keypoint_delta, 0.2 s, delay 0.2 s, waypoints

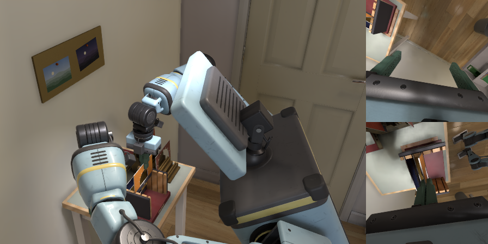R -117 779 946, 0 100 -1, 93 0 -37, 1. L -205 680 673, 0 100 0, -8 0 -100, 110. Base. Camera 1770, 1 53 85, 100 -3 0

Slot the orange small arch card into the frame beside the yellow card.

R499550499506500500498500504 L500500500 B500500500
